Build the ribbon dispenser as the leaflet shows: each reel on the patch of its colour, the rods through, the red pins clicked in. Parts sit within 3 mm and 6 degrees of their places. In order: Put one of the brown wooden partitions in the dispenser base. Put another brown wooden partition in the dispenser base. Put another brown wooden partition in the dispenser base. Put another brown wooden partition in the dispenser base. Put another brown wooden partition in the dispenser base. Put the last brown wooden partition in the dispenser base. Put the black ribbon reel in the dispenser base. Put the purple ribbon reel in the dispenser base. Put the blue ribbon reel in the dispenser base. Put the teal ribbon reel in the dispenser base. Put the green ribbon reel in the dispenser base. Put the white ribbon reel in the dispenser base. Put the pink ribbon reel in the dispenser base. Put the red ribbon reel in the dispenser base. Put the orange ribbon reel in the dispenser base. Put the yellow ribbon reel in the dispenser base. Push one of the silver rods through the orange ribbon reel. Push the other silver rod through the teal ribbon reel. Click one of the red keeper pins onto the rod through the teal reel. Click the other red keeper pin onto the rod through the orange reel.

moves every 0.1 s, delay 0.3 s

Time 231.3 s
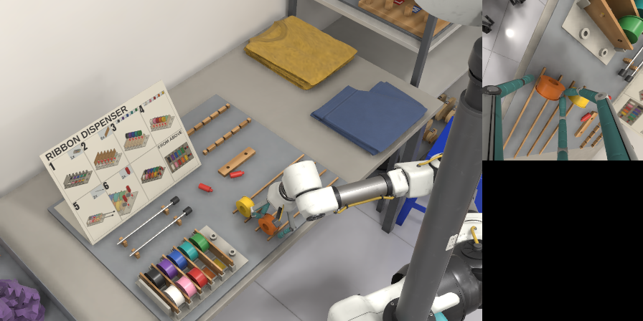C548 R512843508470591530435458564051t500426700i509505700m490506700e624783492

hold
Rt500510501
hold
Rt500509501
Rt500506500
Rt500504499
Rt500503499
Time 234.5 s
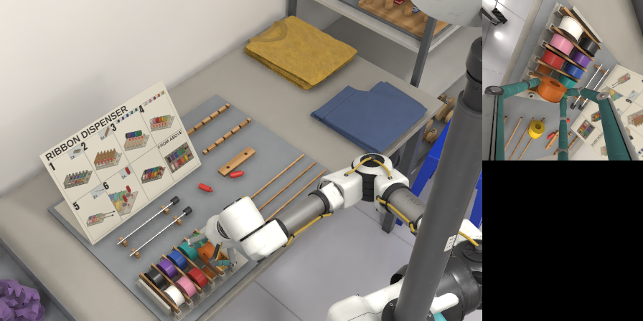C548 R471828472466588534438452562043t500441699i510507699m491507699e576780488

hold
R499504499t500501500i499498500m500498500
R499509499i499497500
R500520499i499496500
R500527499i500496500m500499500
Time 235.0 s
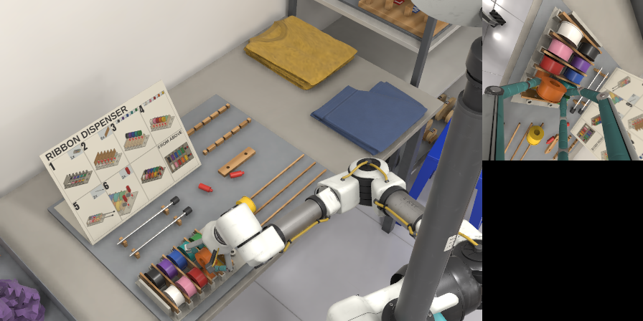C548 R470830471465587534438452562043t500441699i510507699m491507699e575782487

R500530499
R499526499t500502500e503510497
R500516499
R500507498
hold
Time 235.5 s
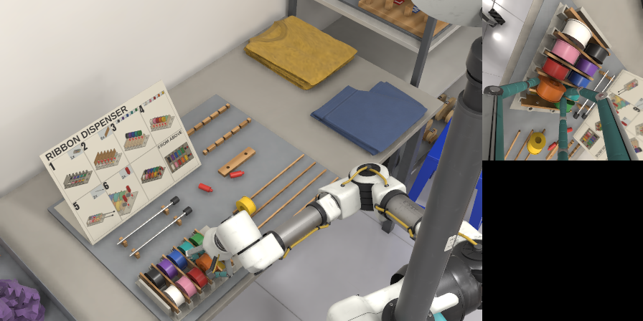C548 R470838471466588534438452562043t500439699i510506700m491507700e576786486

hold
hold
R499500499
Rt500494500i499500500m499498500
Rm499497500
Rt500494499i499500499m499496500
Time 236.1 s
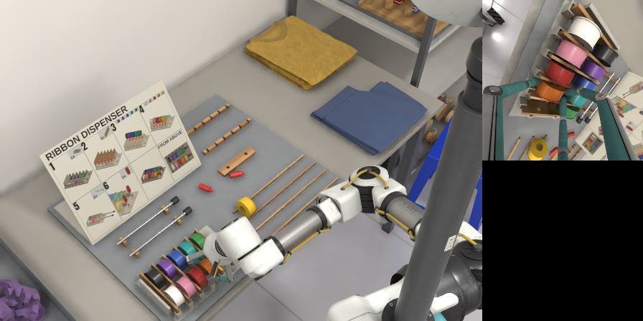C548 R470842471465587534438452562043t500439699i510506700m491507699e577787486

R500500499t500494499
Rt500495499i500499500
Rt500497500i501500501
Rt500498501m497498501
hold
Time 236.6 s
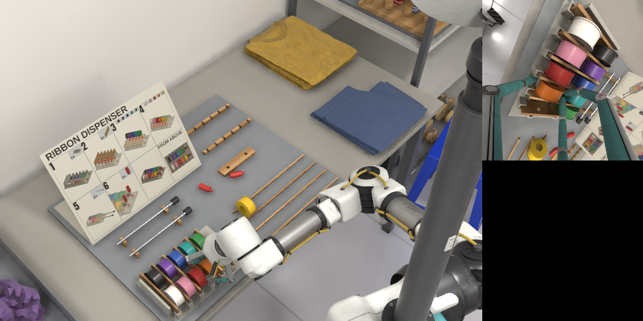C548 R470843471465587534438452562047t500431698i509505699m491505699e576787486

Rt500497500m497499501
Rt500495500
Rt500494499
Rt500494499m497499501
Rt500494499
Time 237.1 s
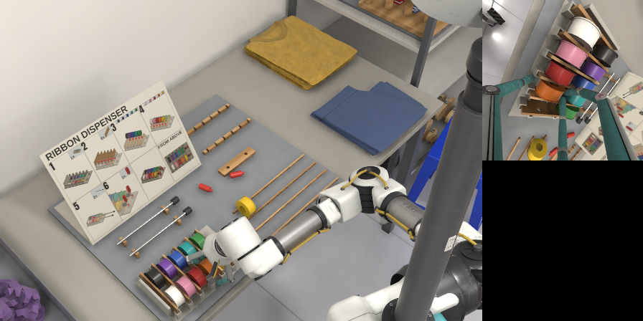C548 R470842471465588534438452562050t500427699i510506700m491505700e577787486

Rt500494499m497499501
hold
hold
R499499500m497499501
R499495500
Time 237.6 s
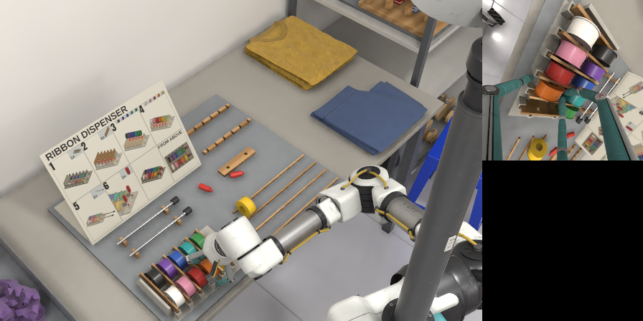C548 R470842471465588534438452562052t500425699i510506700m491504700e576787486

R502484497
R506471493t500499501m497499501
R506460492t500503501
R506458496t500505501m499500500
R508470508500500499500
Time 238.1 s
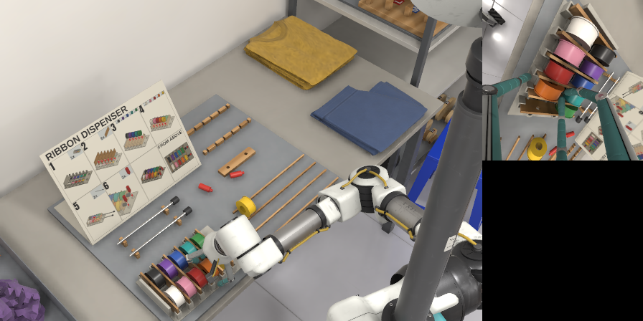C548 R470841471466588534438452562056t500420698i510506700m489503701e576787486

R512485522t500503501e517487511
R518495537499500499500
R523498547499500499500
R526499552499500498500
R528499554499500498500
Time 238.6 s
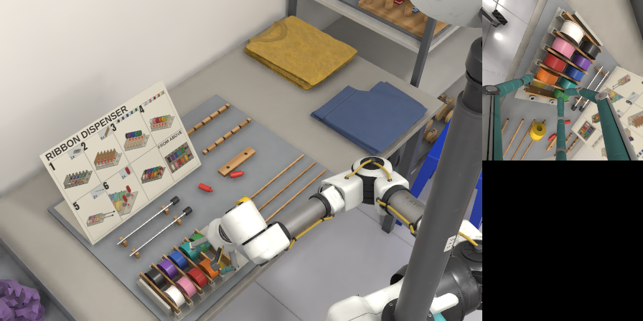C548 R473827472466588534438452562054t500425699i510506700m487503701e578781489

R527499555499500498500
R527499555e540490508
R527498554499500499500
R527499554498500499500
R527502552498500498500
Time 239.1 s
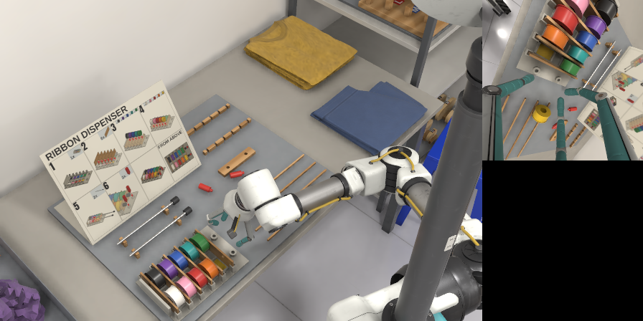C548 R484828494468589532437455563053t500426700i510506700m487503701e595778494

R524508548
R517516533
R509521518
R503517506
hold
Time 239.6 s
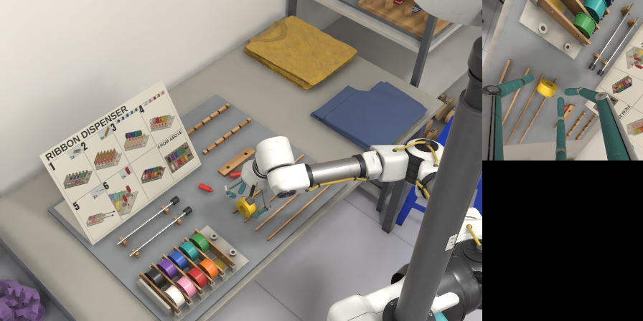C548 R496829517470591530436458564053t500426700i510506700m487503701e609774496

hold
hold
hold
hold
hold
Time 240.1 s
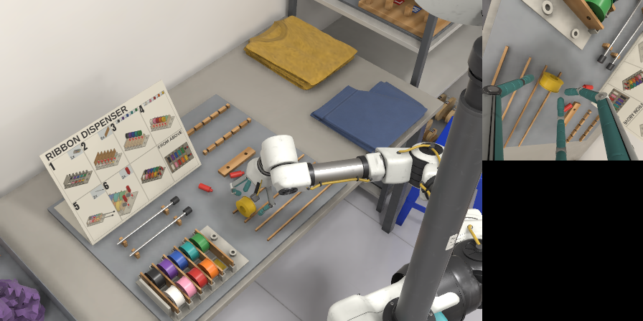C548 R498834522470591530436458564053t500426700i510506700m487503701e611777495

R499499498
hold
hold
R500499498
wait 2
R499500499
R496509502
R493519505e495506499
R492525506
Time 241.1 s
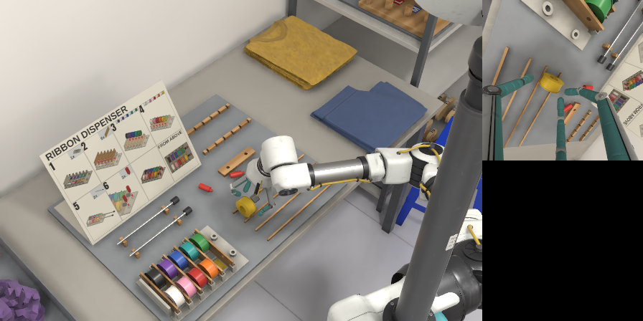C548 R498835522470591530436458564053t500426700i510506700m487503701e611777495

R494524506
R496515503
hold
Rm499499500
hold
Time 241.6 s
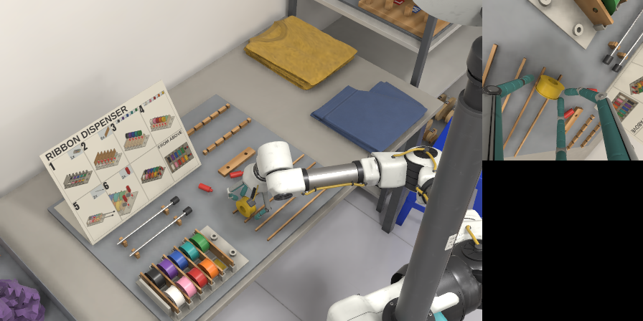C548 R496843524470591530436458564053t500426700i510506700m487503701e609780495

Rm498499501
hold
Rt500510501m498499500
Rm498499500
Rt500508500
Rt500505500m498499501
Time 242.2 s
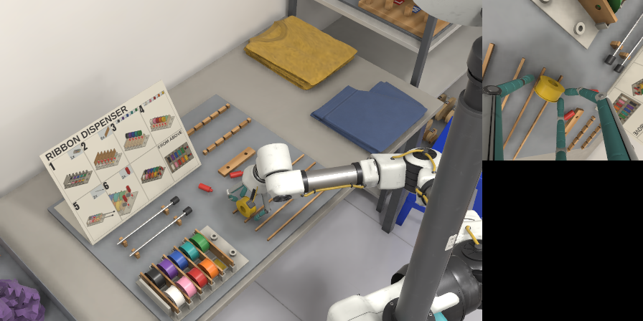C548 R496844524470591530436458564054t500426700i510506700m485503702e609781495

Rt500505499
Rt500506499m498499500
Rm499498500
Rt500504500i500498499m500497499
Ri500496499
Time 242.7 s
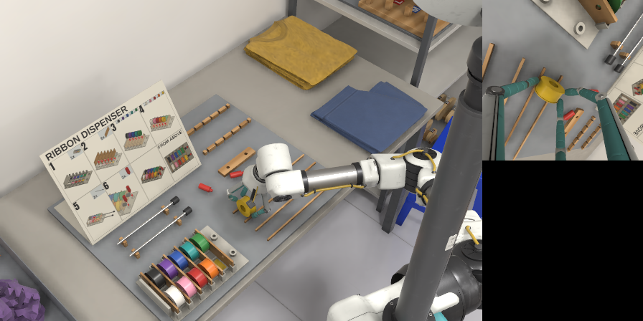C548 R496844524470591530436458564049t500437700i509506700m482503703e609781495

Rt500503500i501495498
Ri501494499
hold
hold
R499486498i499501501
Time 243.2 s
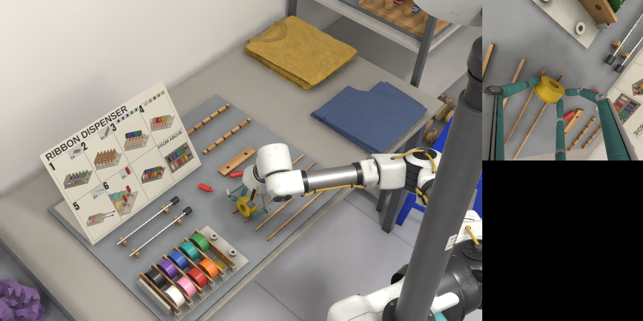C548 R496844524470591530436458564048t500438699i509506699m482503702e609781495

R499472497i497502501m499499500
R497455493501500501500i496502500
R495450484501500501500t500503500i496500499m500498500
R488459469502500501500i497497499e491485504
R481475453501500501500t500502500i499495498e483493501
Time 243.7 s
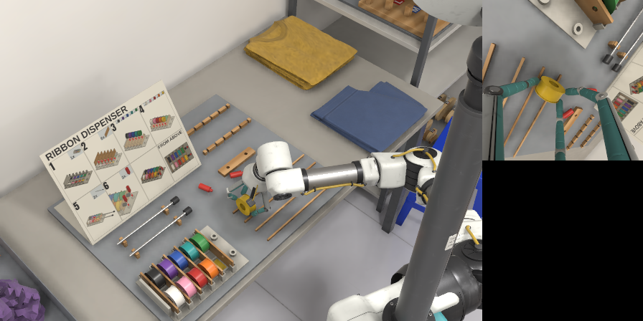C548 R496841524470590530436457564049t500438699i510507700m481503702e609779495

R476489443501500501500e476501498
R475495439501500501500e472507496
R475498438502500501500e469509495
R475498438e466509493
R475498438501500501500e463508491
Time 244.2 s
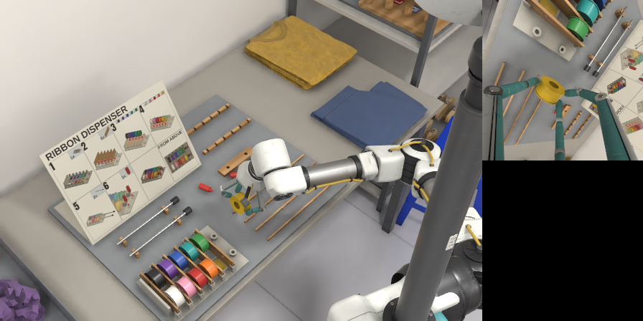C548 R490826511468589532437455563049t500438699i507506699m480503703e603774496

R477500441501501501500e463508490
R482507453
R488514468501500501500
R493513484
R497508492
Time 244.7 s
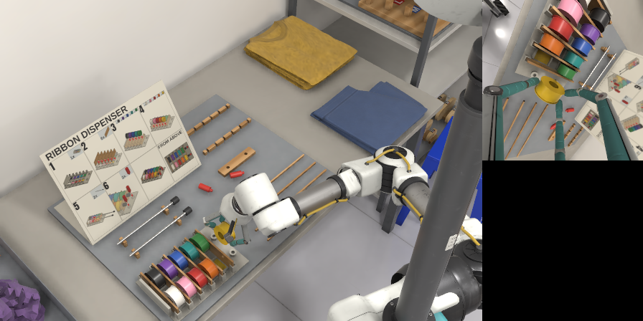C548 R480826485467588533438453562049t500438699i508506699m480502703e588778493

hold
hold
hold
hold
hold
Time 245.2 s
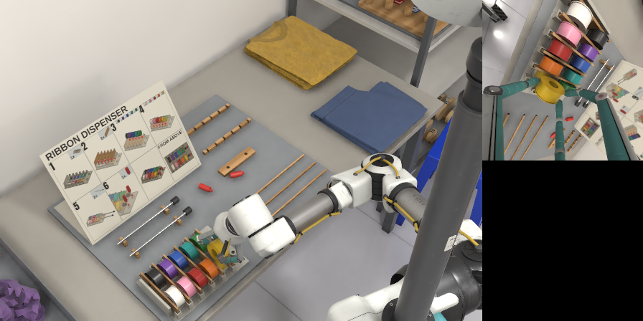C548 R477830477466588534438452562049t500438699i508506699m480502703e583781490

hold
R500499500
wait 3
R499502500500501500500i503500501
R499507501i504499501m499499500
R499517501i504498501
R499525500i501497500
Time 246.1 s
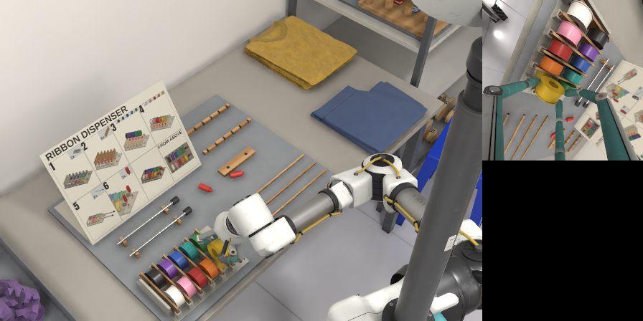C548 R477830478466588534438452562049t500438699i508506699m480502703e583781491

R500529499i498496499m499500500
R500526498i496497499
R500517499
hold
Ri499499499
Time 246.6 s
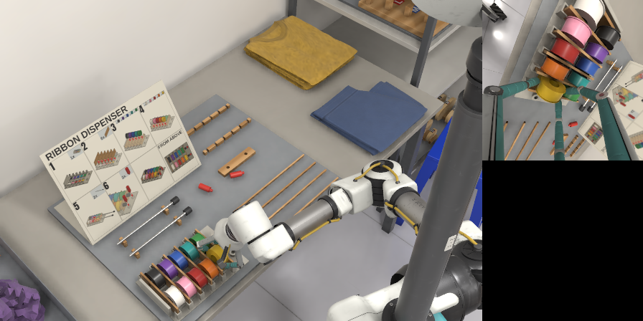C548 R477839478466588534439452563051t500439699i512506700m479501703e584785489

Rt500502500i498499499
Rm501499500
Rt500501500i497497499
Rt500494500m508501499
Ri497496499
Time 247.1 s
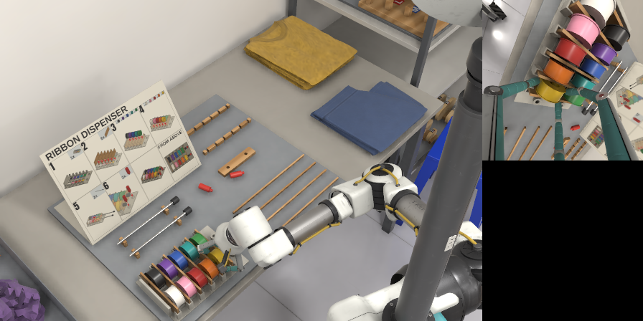C548 R477842478466588534439452562052t500439699i510507700m476502703e585788488

Rt500494500i498496499
Rt500494499i501500500
Ri501502501m505500499
Rt500496500i502503501
Ri501502500
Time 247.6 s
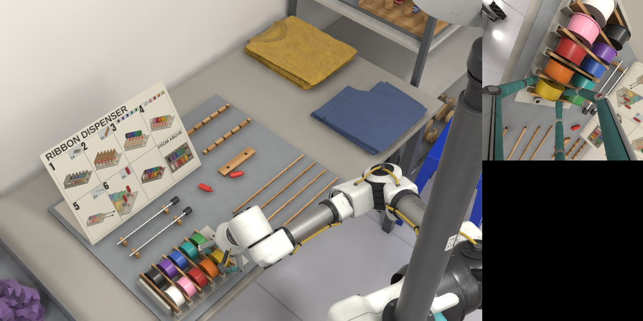C548 R477842479466588534439452563053t500432699i508503699m478503703e585788488

hold
Rt500498500
Ri500499500
Rt500499500
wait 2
R498497499
R498494499e500494502
R501483496e500489504
R505471492
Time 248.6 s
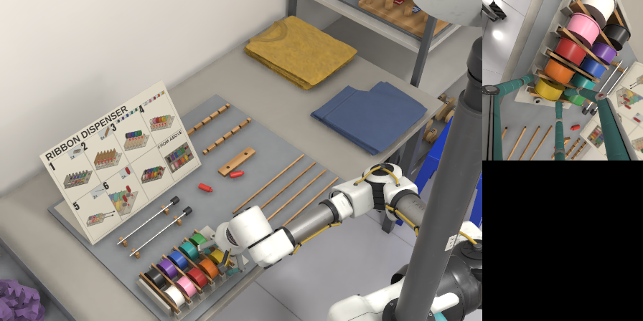C548 R477842478466588534439452563059t500425699i510505699m478503703e585788488

R506461491
R505459494
R502469497t500501501
hold
R500494499
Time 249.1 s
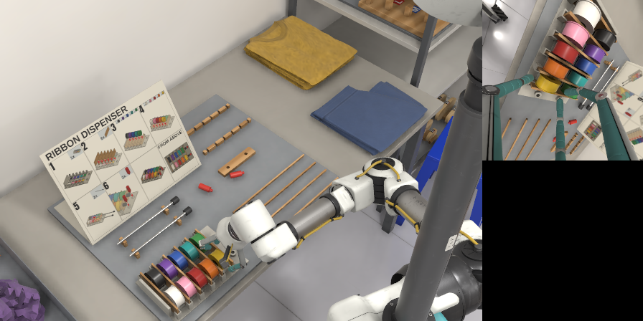C548 R478832477466587534439452562056t500425699i510505699m483503702e584784490

hold
hold
hold
B501502501
B505511503
B511525507
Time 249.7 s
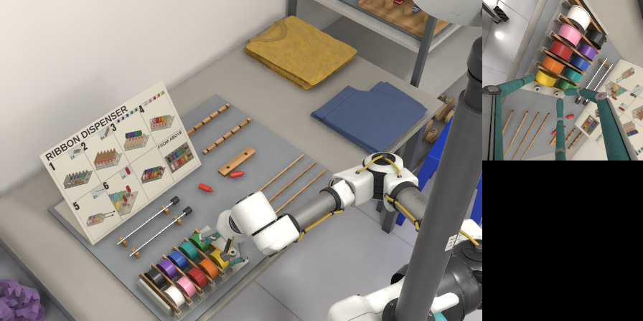C548 R479827476466588534439452562055t500426700i510505699m483503702e584781491

B516538511
B520548514
B523555515
B525559516
B525558517
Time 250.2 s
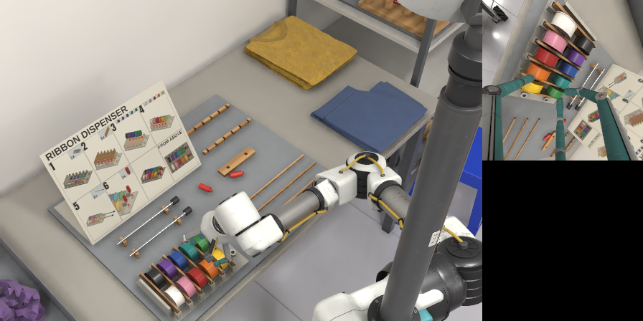C548 R465826475465588533437452561055t500426700i510505699m483503702e571780491

B523554516
B521547514
B517539512
B512528509
B506516505
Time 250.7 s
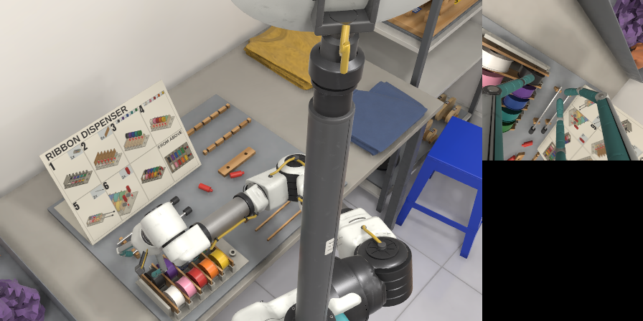C548 R425827467464588532433452557055t500426700i510505699m483503702e532780490

hold
hold
hold
hold
hold
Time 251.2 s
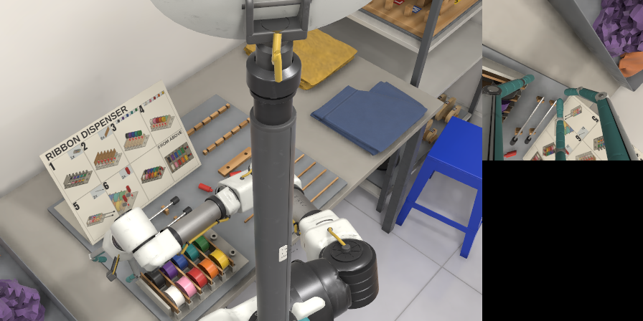C548 R412827464463588531432452556055t500426700i510505699m483503702e516781490

hold
hold
hold
hold
hold
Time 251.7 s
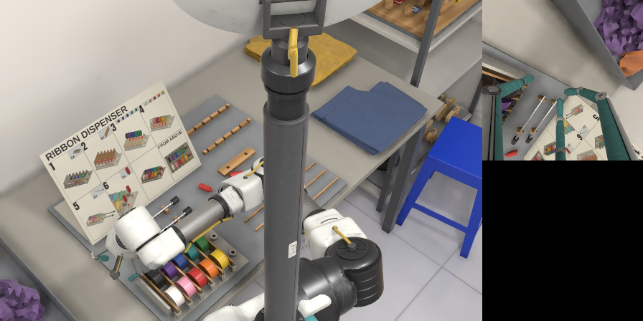C548 R413827464463588530432452556055t500426700i510505699m483503702e516781489

R509501511498491497500
R518503524497481494500
R530505541495469491500
R537507550494462489500
R540507555495458487500
R540507555496456486500
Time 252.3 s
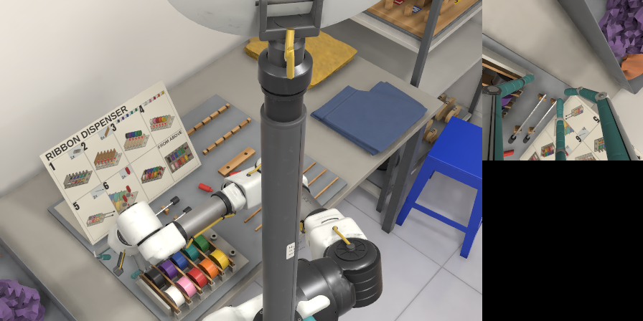C548 R415827467463589526427455550055t500426700i510505699m483503702e521779491

R538507554499456485500
R538507553501456485500
R538507553503456485500
R539508552504455485500e503482503
R538510550507455486500e500483503
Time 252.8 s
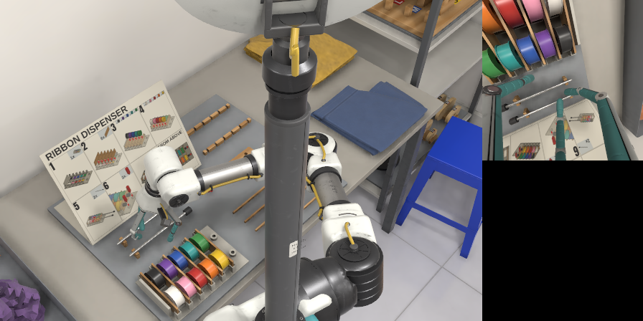C548 R432832488473596500404473501055t500426700i510505699m483503702e542770499

R535513546508457487500
R527521533507468491500
R517525521504482495500
R508521508502493498500
hold
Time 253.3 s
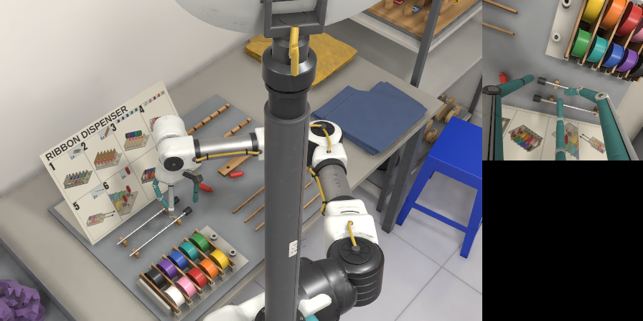C548 R450836510495600497420494441055t500426700i510505699m483503702e545762500

hold
hold
hold
hold
hold
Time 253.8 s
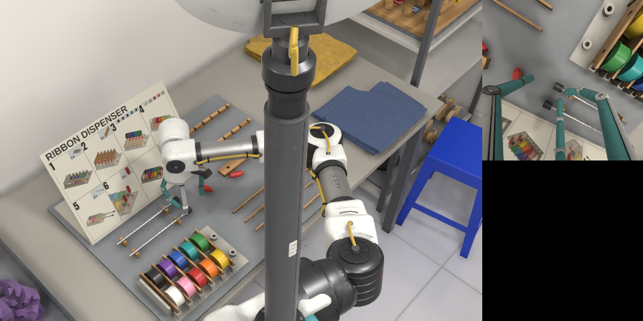C548 R455843516500600500430500428055t500426700i510505699m483503702e545764500

R499499498
R498498498
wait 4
Rt500506501i503502500m500505500
hold
Rt500506501m500505500
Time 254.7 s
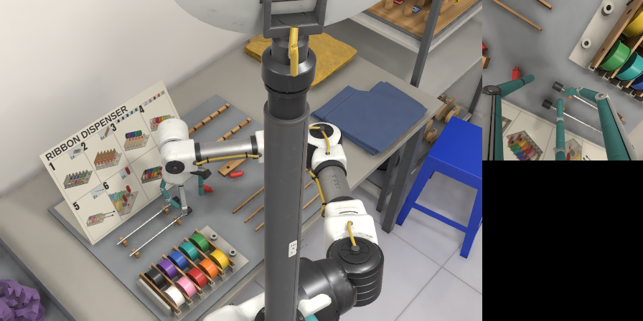C548 R454843516500600500430500428055t500426700i510505699m483503702e545764500

Rt500506500i502501500m501502499
Rt500506500i501501500
Rt500506500
Rt500506500m501500499
Rt500506500
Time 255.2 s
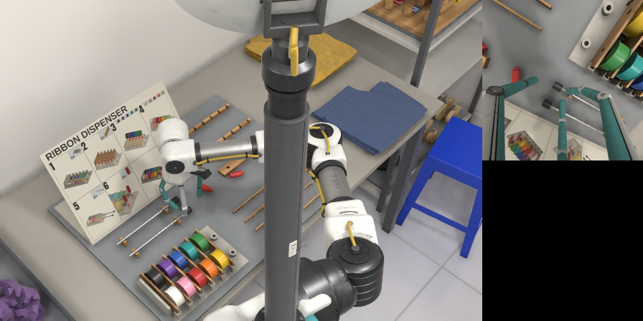C548 R454843516500600500430500428052t500436701i513507700m484509702e545764500

Rt500506500m501499499
Rt500506500m501499499
Rt500506500
Rt500506500
Rt500506500
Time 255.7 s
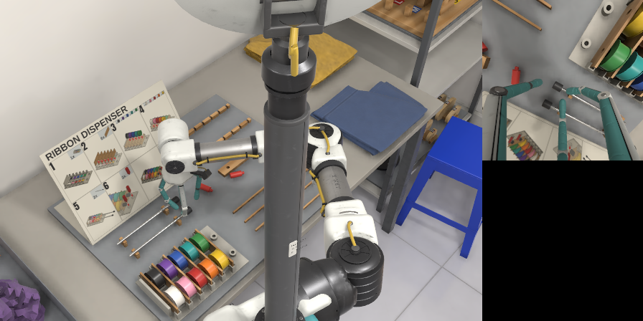C548 R454843516500600500430500428044t500446701i513508700m486508700e545764500

Rt500506500
R501503499t500514499
R503509499
R504514499t500507499
R504516500
